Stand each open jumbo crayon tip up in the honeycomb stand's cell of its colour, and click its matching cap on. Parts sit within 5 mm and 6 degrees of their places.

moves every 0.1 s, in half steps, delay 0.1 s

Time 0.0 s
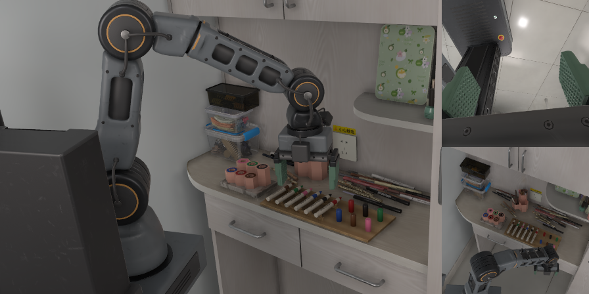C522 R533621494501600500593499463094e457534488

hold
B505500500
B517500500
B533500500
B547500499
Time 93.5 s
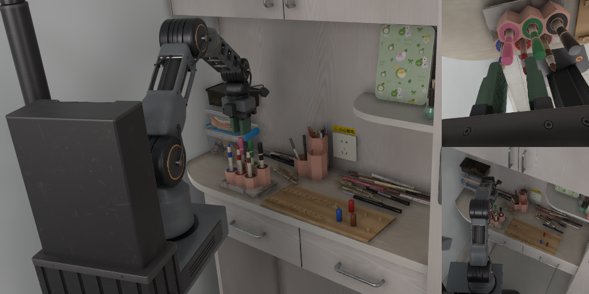C522 R502644639500600501571500429025e473556571

R555504420
R560514413
R562518410
R564518412
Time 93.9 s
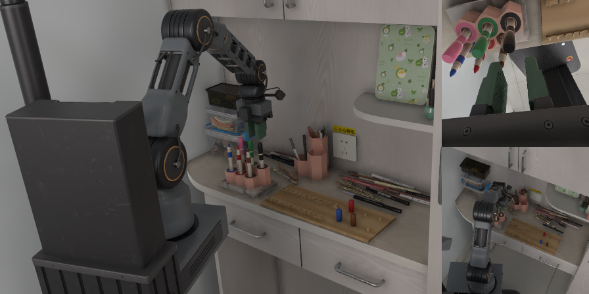C522 R514645622500600501571500429025e477550562

R562518412
R562518410
R562518410
R562518410
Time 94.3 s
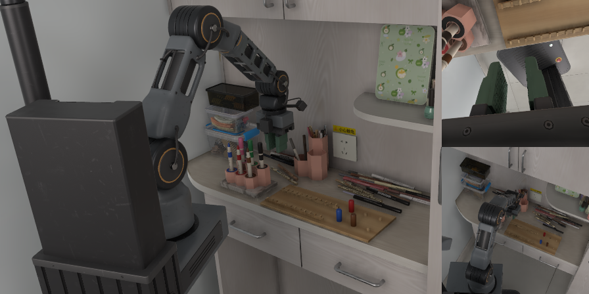C522 R527649604500600501571500429025e482548554

R562518410
R562516410
R562518412
R562518412
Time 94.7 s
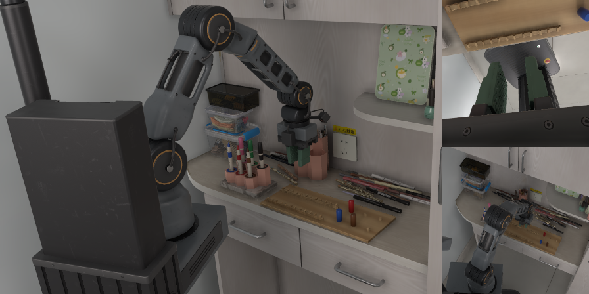C522 R540652585500600501571500429025e488547547

R564520412
R564524414
R566534422
R566546430
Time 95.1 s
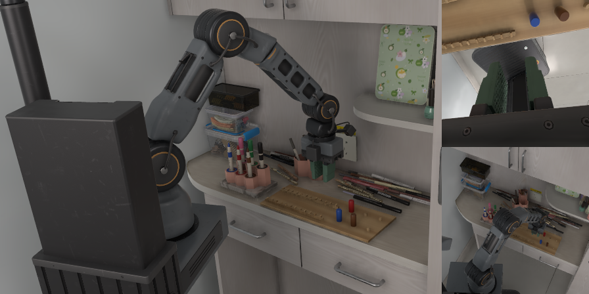C522 R554657567500600501571500429025e496550540

R563564447
R557576466
R543572489
R525558503
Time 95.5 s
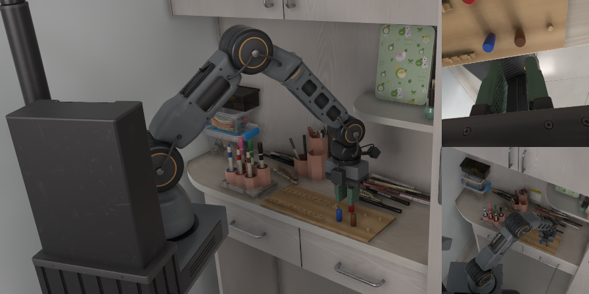C522 R566671557500600500571500429025e508559537

R512532508
hold
R500500502
hold
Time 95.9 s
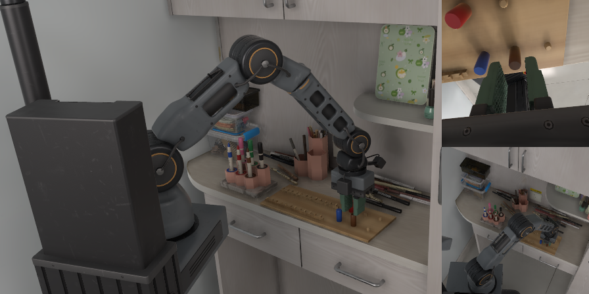C522 R569676558501600500571500429025e513566539

R500504500
R500520500
R500538500500498500500
R500546500
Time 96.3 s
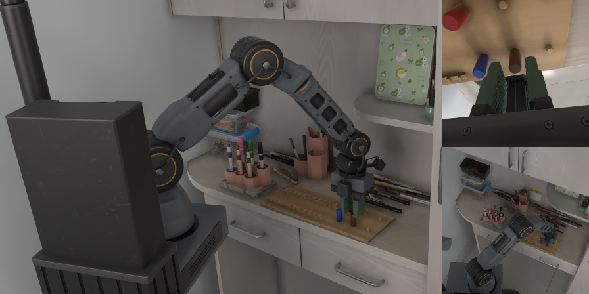C522 R569679558501600500571500429025e514566539

R500540500
R500524500
hold
hold
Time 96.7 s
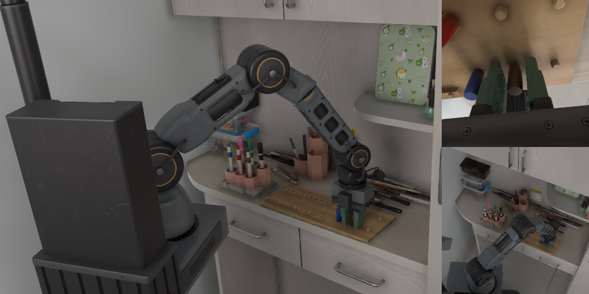C522 R569686558501600500571500430025e517572540

R500500500500500500475
R500500500
hold
hold
hold
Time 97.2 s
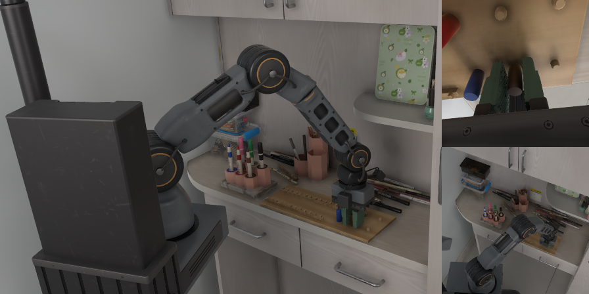C522 R569686558501600500571500430015e517572540

hold
hold
hold
R500474500
R497446505
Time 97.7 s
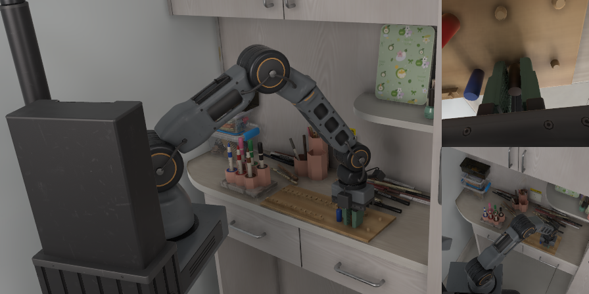C522 R569686558500600500571500430015e517572540

R483426520
R465424538
R448432555
R434446568
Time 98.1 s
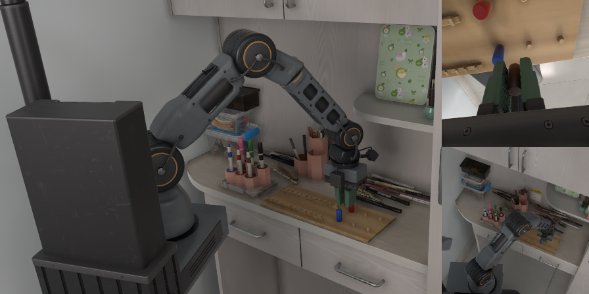C522 R564671563501600500571499430015e510562540

R428458578
R427464582
R424468580
R424468580
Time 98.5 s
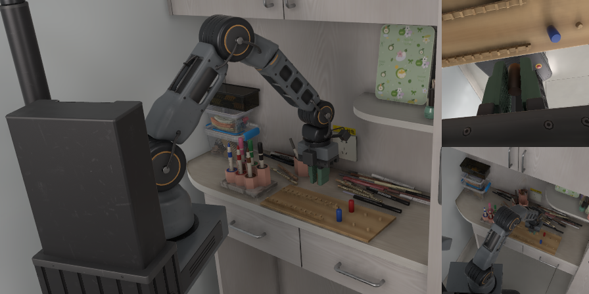C522 R547661581501600500571499430015e496552547

R424466580
R427466582
R424468580
R424468580
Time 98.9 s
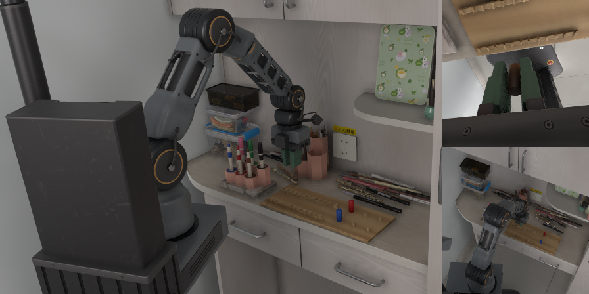C522 R533655596501600500571499430015e488549551

R425468582
R425470582
R425480582
R426490580
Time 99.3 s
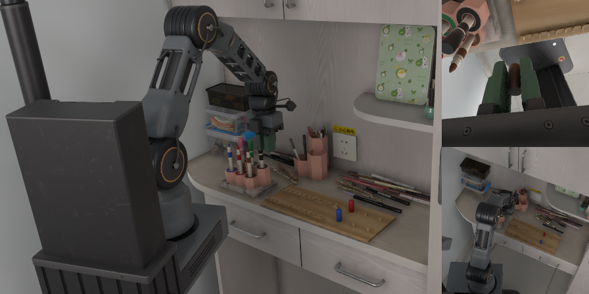C522 R517649613501600500571500430015e480548556

R438498567
R455504550
R477506527
hold
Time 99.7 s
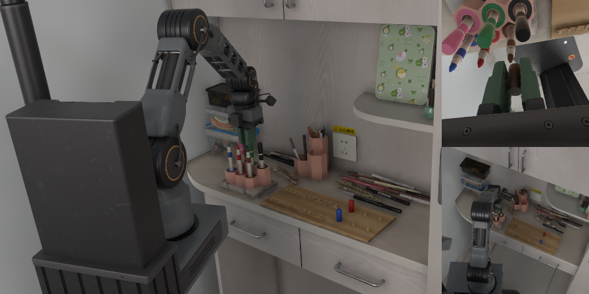C522 R504649626500600500571500430015e474550563

R500500500
hold
R500502500
R500516500
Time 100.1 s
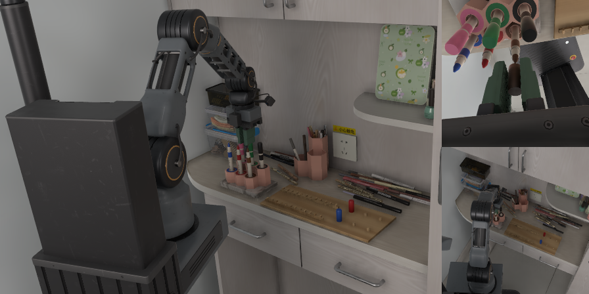C522 R504649626500600500571500430015e474550563

R500530498
R500538498
R500536500
R500534500
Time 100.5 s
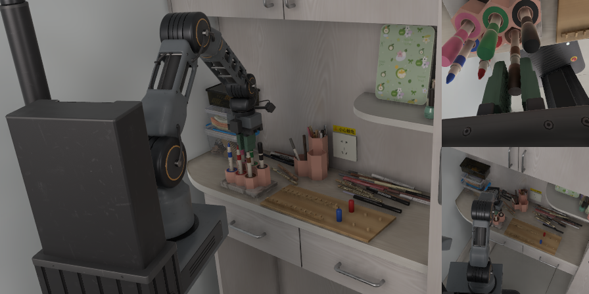C522 R504655626500600500571500430015e475552565

R500532500
R500520498
R500514498
R500500498
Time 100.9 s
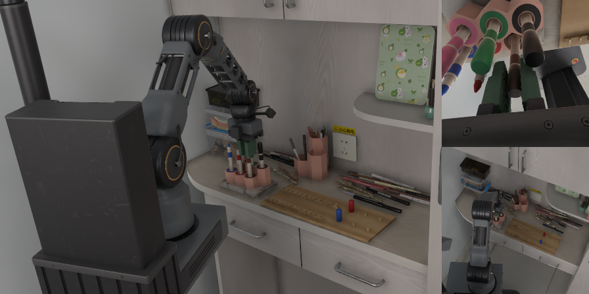C522 R504658626500600501571500430015e476554567

R500488498
R500486500
hold
hold
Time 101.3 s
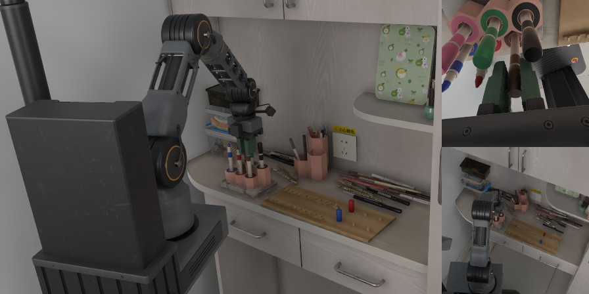C522 R504657626500600501571500430015e476553567

hold
R500506498
R500512500500500500510
R500510500
hold
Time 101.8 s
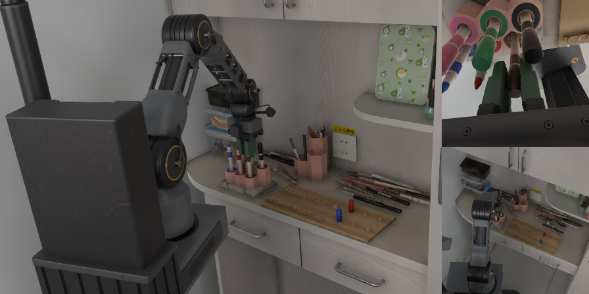C522 R504658626500600501571500430015e476554567

hold
hold
hold
R500474500
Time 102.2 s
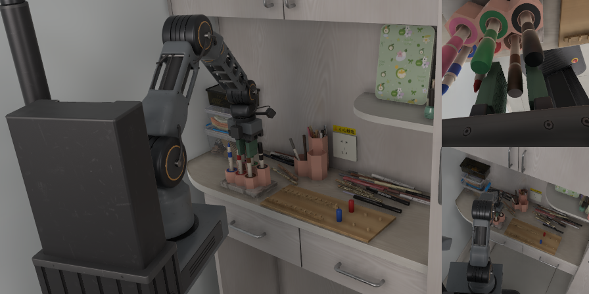C522 R504658626500600501571500430025e476554567

R502450498
R516442487
R533452473
R557476456
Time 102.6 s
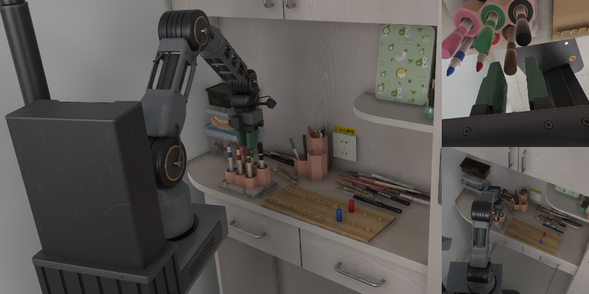C522 R506649624500600501572500430025e475551563

R572502443502500500500
R583520435502500498500
R586526432
R586526432502500498500
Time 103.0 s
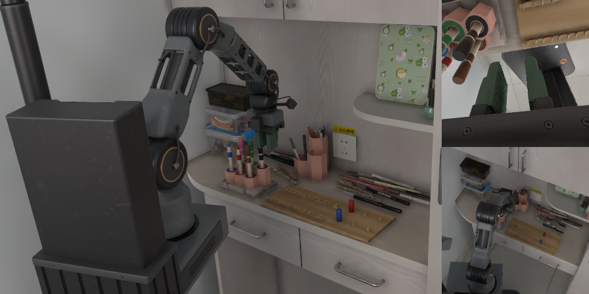C522 R522650612501600502572500430025e480549558

R587526434
R585524434501500496500
R585526434501500496500
R586526432503500495500
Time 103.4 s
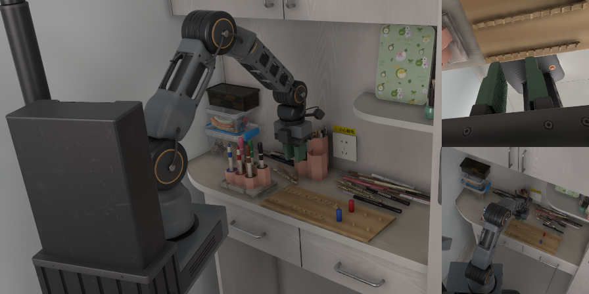C522 R540655598503600503572500430025e489551553

R587528434
R585532436502500498500
R584540439502500498500
R579552446
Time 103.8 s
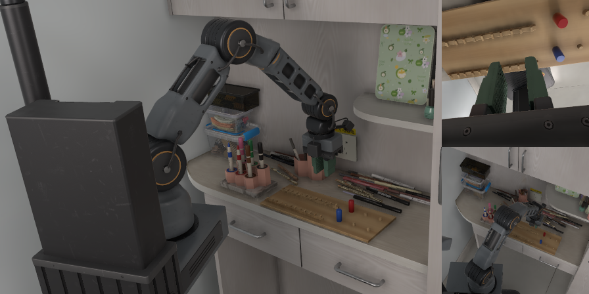C522 R558661584504600505572500430025e500556549

R571562455
R550564474500502498500
R529554490
R510532500
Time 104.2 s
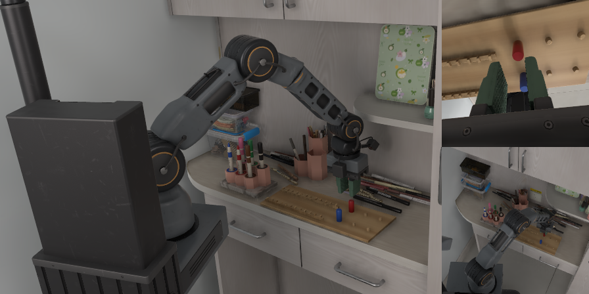C522 R571674576505600505571500430025e511567546

hold
hold
hold
hold
R500520502
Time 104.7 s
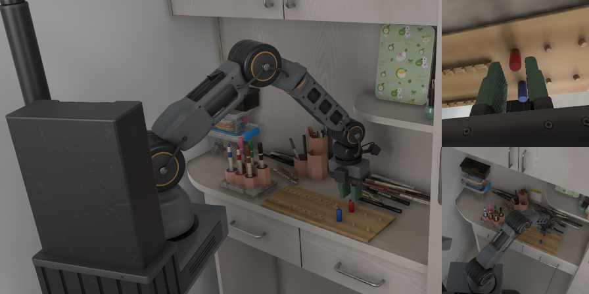C522 R572676576506600505571500430025e513570547

R500540502
R500548500
R500540500502498500500
R500524500
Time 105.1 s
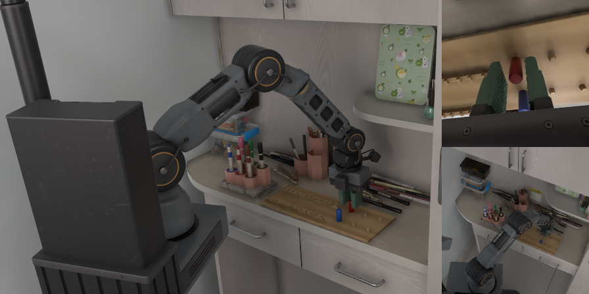C522 R572683577505600505571500430025e515574548

hold
hold
R500500500500500500475
R500500500
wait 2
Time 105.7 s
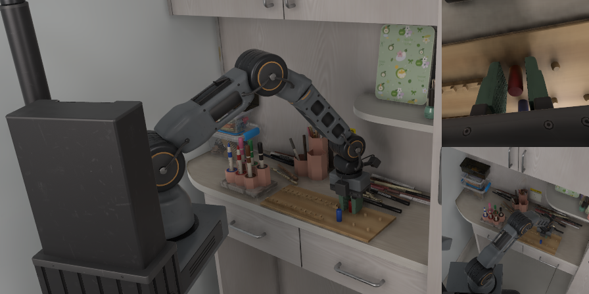C522 R572686577506600506572500430025e516576548

hold
hold
hold
hold
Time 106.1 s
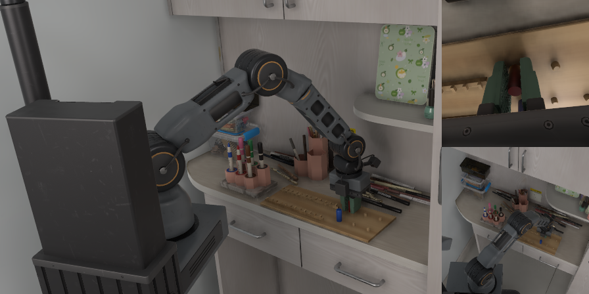C522 R572686577506600506572500430015e516576548

R498476498
R495452497
R482430493
R464422493
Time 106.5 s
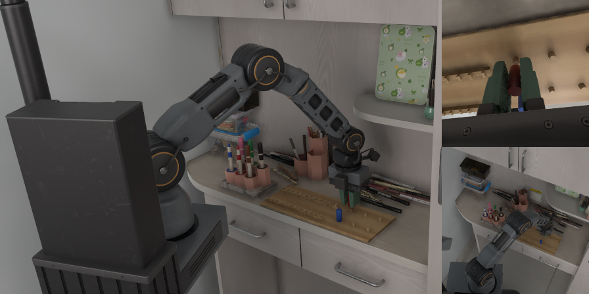C522 R570678576506600506572500430015e512569547

R444420507
R432428526
R426442547
R425454562
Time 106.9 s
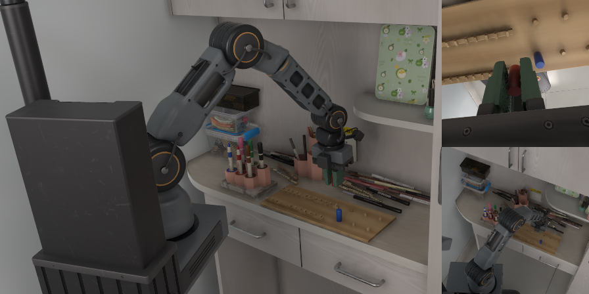C522 R559664579506600506572500430015e504558546

R424462570
R425466572
R424466570
R425466572
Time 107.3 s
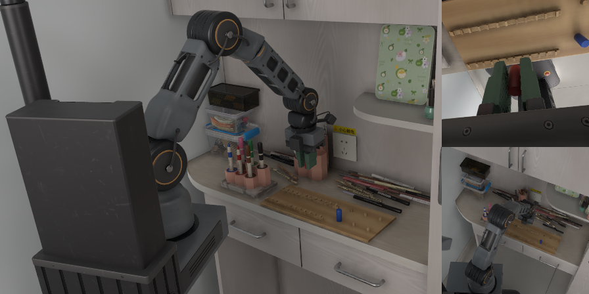C522 R541655595506600506572500430015e490550550

R425468572
R425468572
R427468572
R425472572
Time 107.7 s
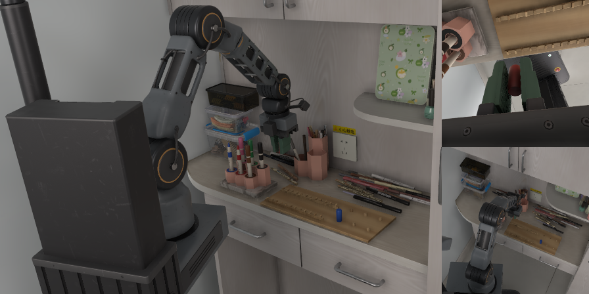C522 R527649608506600506571500430015e483547553

R422480570
R420490571500500500500
R418502569
R421512567
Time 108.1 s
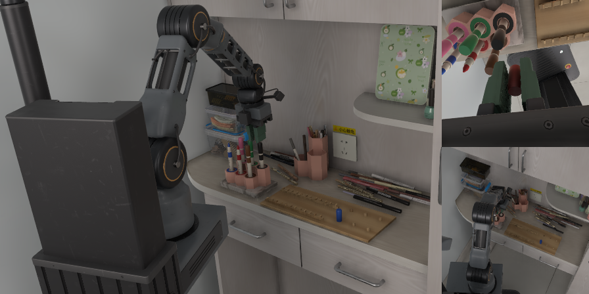C522 R511645623506600506571500430015e475547558

R435516552
R452514538
R475510519
R491504508
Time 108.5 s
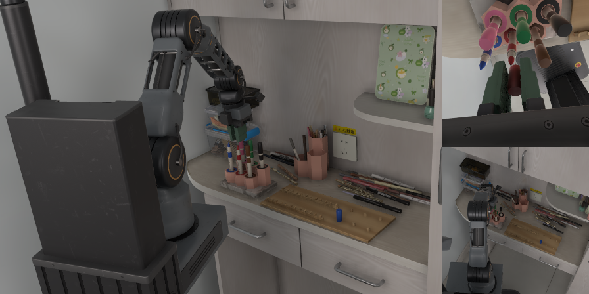C522 R498648633506600506571500430015e471550565

hold
hold
R500516498
R500532498
R500538500
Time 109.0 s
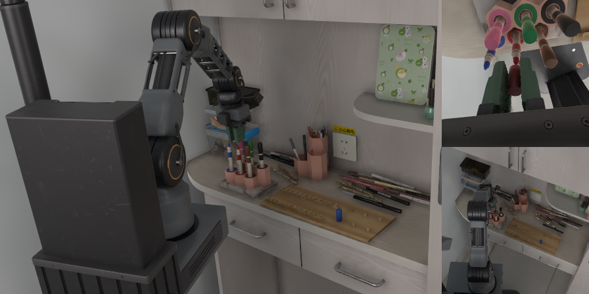C522 R497651633505600506571500430015e471552567

R500536500
R500534500
R500532500
R500520500
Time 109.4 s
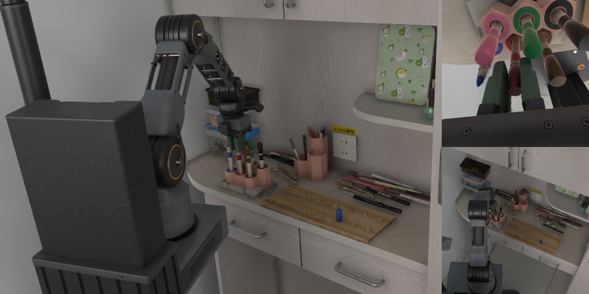C522 R497657633505600506571500430015e472554569

R500514498
R500500498
R500488498
R500488500
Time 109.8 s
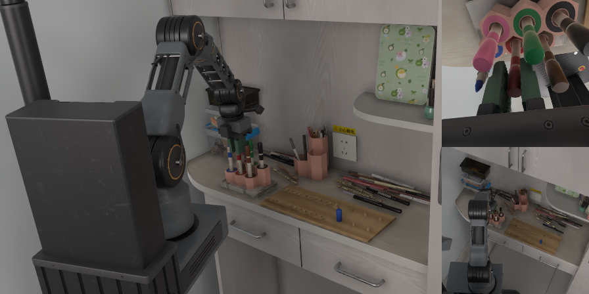C522 R497658633506600506571500430015e472554569

hold
R500498500
hold
hold
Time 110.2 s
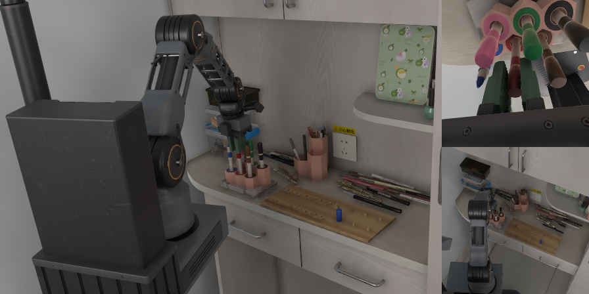C522 R498657633505600506571500430015e472554569

hold
R500506500
R500510500500500500510
R500508500
hold
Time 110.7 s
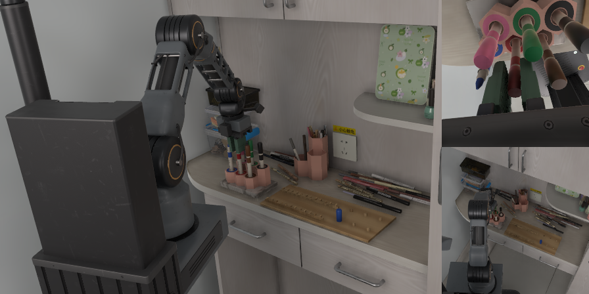C522 R498658633506600506571500430015e472554569

hold
R500500500
hold
hold
R500476500
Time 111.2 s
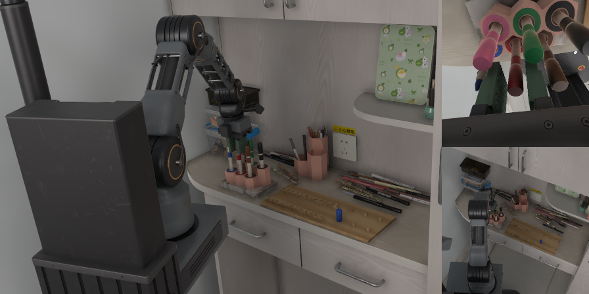C522 R497658633505600506571500430025e472554569

R502452498
R506430491
R515428481
R531450463
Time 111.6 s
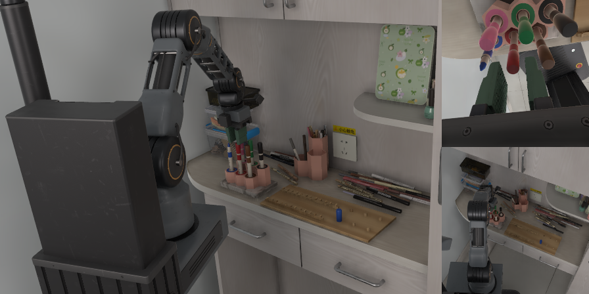C522 R498647632506600506572500430025e471550565

R546480442498502502500
R557504428
R562516420498500502500
R565522418
